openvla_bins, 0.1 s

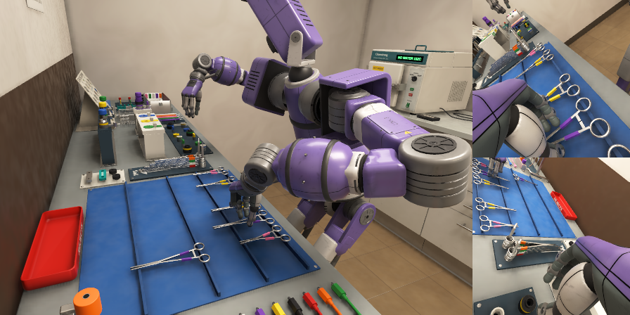R -178 -186 1250, -3 93 37, -38 33 -86, 28, tips 15 25 125, 24 68 125, 6 68 125, -10 40 66. L 28 157 783, -3 93 37, 38 35 -85, 25, tips 15 -27 125, 24 -67 126, 7 -68 126, -10 -40 66. Base. Camera 462, 3 -93 -37

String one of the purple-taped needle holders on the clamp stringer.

128 128 128 128 128 128 75 128 128 128 128 128 128 128 128 128 128 128 128 128 129 128 128 128 128 39 128 126 128 128 130 128 128 130 128 128 128 128 128 128 128
